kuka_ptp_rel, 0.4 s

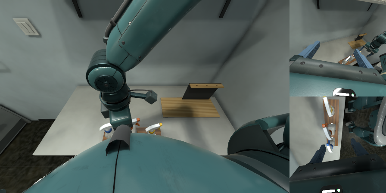R joints 144 -2 -121 122 136 -45 173, 265 23 345, 1 1 -100, -100 -8 -1, 80. L joints 29 67 41 107 -66 102 -11, 343 399 619, 65 -63 -42, -70 -71 -2, 110. Torso joints 493. Base. Head -11 50. Camera 105 -15 657, 64 -13 -76, -19 -98 0

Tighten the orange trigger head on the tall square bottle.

END
